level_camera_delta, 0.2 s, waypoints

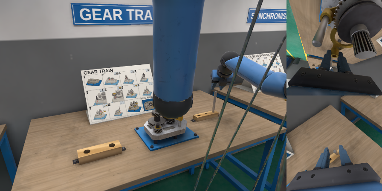R 392 314 957, 7 77 64, 99 0 -11, 33. L 203 324 819, 45 83 33, -58 -1 82, 24. Base. Camera 493, 0 35 94, 100 1 0

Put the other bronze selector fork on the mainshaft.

R500500500 L496500499500500500476
